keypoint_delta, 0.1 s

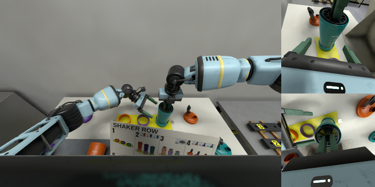R 148 434 328, 1 100 0, 100 -1 -4, 12. L 82 499 355, 82 48 -30, -35 1 -94, 104. Base. Camera 616, 0 71 71, 100 0 0

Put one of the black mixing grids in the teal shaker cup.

R500518500512501499488501500 L500500500 B500500500
